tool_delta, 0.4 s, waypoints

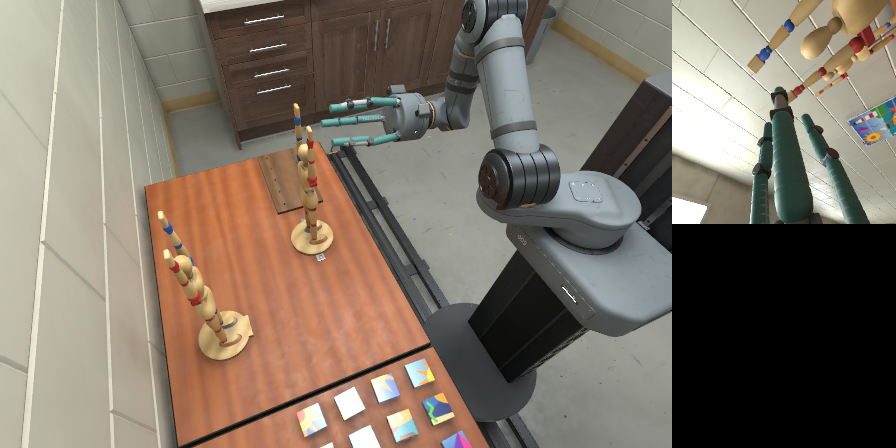R -3 493 633, -92 -16 -35, -14 99 -7, 60. Base. Camera 920, 0 79 61, 100 0 0

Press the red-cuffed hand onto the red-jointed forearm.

R500479466500499500500 B500500500
